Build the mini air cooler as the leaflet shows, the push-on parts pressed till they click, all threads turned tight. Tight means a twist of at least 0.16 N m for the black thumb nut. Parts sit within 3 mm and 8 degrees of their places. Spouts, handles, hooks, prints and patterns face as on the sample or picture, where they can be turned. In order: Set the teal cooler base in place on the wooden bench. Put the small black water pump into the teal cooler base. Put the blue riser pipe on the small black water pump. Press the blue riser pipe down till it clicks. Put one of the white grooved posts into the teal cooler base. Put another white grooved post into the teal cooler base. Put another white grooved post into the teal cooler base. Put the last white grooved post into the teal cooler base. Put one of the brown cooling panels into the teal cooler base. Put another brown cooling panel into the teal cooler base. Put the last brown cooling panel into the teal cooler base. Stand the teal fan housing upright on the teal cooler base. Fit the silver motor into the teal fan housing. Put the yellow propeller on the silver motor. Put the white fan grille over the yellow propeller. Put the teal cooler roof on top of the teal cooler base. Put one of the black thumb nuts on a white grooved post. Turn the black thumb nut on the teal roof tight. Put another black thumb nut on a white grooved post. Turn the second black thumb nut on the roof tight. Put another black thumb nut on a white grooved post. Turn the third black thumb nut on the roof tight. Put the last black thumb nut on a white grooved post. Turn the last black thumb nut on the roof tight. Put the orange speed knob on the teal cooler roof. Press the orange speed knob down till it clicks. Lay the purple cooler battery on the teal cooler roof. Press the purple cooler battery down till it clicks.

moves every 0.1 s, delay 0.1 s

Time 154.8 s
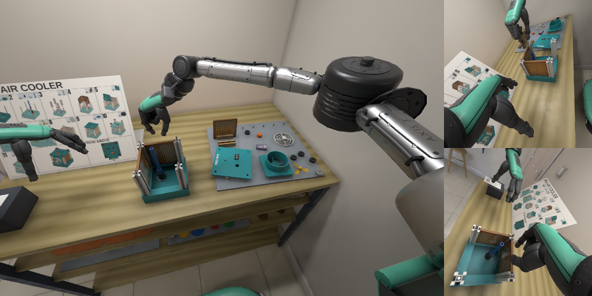C545 R455587355494600495401495514008t515530624i515563625m506544574r490540566l478539559e555534316 L396590326513599489441499420096t515512623i521394624m504394625r487393622l472396602e380556232 E486541

R532496529496520502500
R531497529496520501500
R531498530497521502500
R531501529497521502500
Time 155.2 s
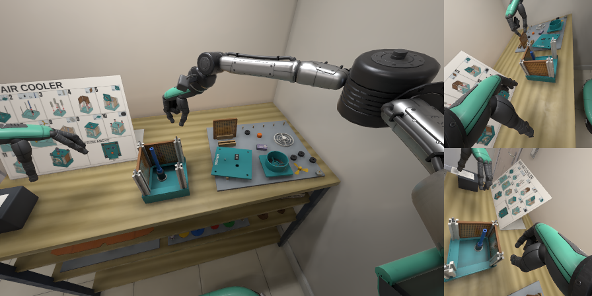C545 R467585367490599493409494542008t515530624i515563625m506544574r490540566l478539559e565531316 L396590326513599489441499420096t515512623i521394624m504394625r487393622l472396602e380556232 E486541

R532505529497521501500e515495497
R531508529497520501500e510495498
R531511529497520501500
R531513529497521502500
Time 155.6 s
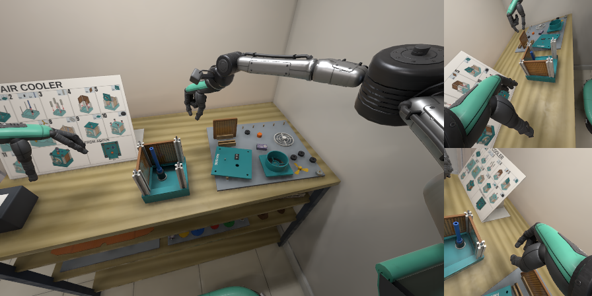C545 R480587379485599492425494566008t515530624i515563625m506544574r490540566l478539559e571529315 L396590326513599489441499420096t515512623i521394624m504394625r487393622l472396602e380556232 E486541

R531515529497521502500
R531515529497521502500
R531515528497520501500
R531514528497520501500e497500501
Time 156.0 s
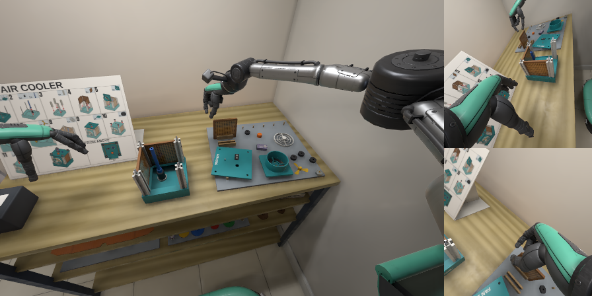C545 R493593392479598492451496587008t515530624i515563625m506544574r490540566l478539559e573531314 L396590326513599489441499420096t515512623i521394624m504394625r487393622l472396602e380556232 E486541

R530515528497520501500e495502501
R526515526498518501500
R522519520498515501500
R515517514499511501500
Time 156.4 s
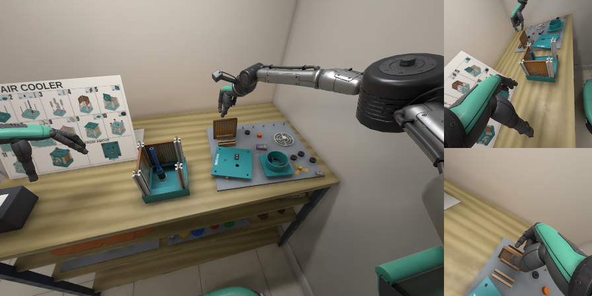C545 R505599403476597494475499597008t515530624i515563625m506544574r490540566l478539559e572532315 L396590326513599489441499420096t515512623i521394624m504394625r487393622l472396602e380556232 E486541

R509516507
R504509503500502500500
R501504501
hold
